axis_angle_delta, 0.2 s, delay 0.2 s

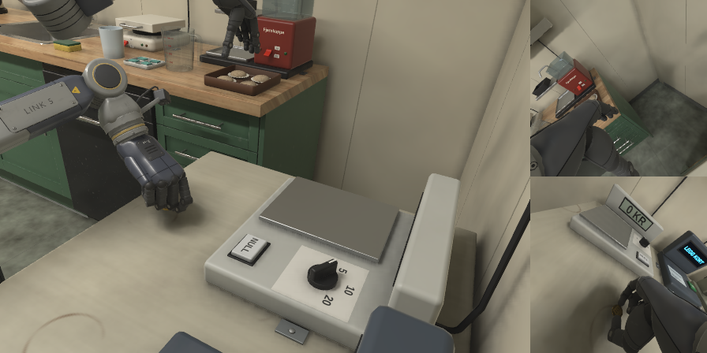R 391 -335 896, 1 -1 -100, 63 -78 1, 9, tips 18 29 107, 18 63 108, 6 43 68, -9 40 60, -21 40 54. L 599 -21 1107, -1 -7 -100, -77 -64 5, 96, tips 15 12 123, 21 -106 124, 4 -106 125, -13 -107 122, -28 -104 102. Camera 366 -922 1300, 29 82 -50, 95 -30 7

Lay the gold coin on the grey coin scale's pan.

right position: 0.0 0.0 0.4; gripper: 0.0; thumb: 0.0 0.6 -0.3; index: 0.1 -0.7 -0.3; middle: 0.0 0.1 -0.5; ring: -0.1 0.2 -0.3; little: 0.0 0.2 -0.3
left position: 0.0 0.0 0.0; rotation: -0.58 -0.80 0.16 0.1
